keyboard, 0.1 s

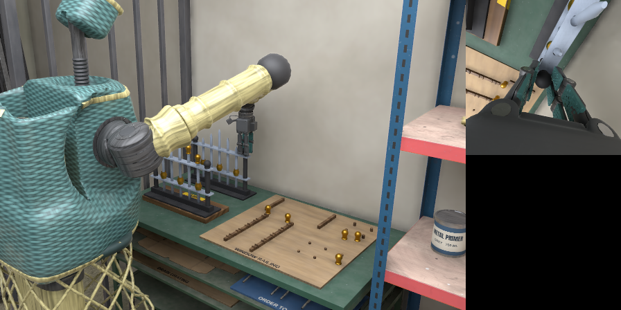R 57 696 2049, 0 100 1, 46 -1 89, 26. Base. Camera 915, 0 33 94, 100 0 0

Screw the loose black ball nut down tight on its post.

> e12 x9
